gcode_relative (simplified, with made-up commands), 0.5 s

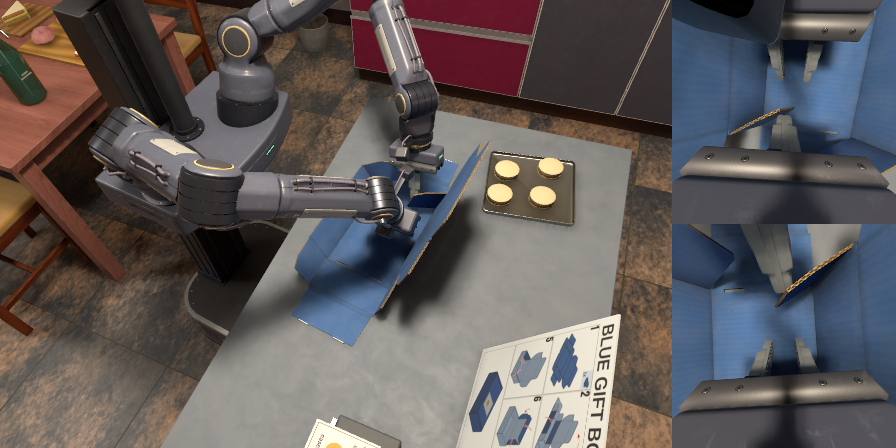R 552 25 868, 0 43 -90, 100 1 0, 31. L 556 103 904, 14 -26 -96, -99 -1 -14, 0. Base. Camera 830 -576 1759, -37 48 -79, 86 50 -10

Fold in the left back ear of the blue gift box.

T1 G91 G1 X-2.2 Y-8.4 Z22.0 A-0.1 B0.0 C0.1 S30.0
T2 G91 G1 X-6.1 Y-36.7 Z-5.6 A-3.5 B5.9 C-1.3 S0.2
